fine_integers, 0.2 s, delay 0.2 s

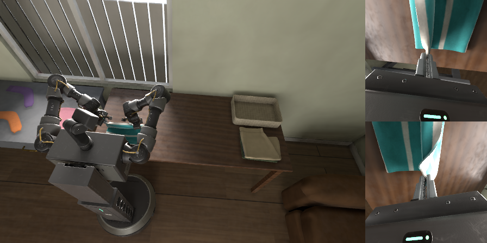R 430 -128 132, 27 1 -96, 92 30 26, 4. L 430 137 131, 27 1 -96, -93 27 -26, 4. Base. Camera -369 -508 1408, 57 3 -82, 10 -99 4
42987,-12844,13189,17196,23560,2462,438,43043,13727,13109,-17591,23169,-2349,352,0,0,0

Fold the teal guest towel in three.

38602,-12915,9506,14898,24126,2684,0,38505,13705,9498,-15363,23757,-2577,607,-1,0,1
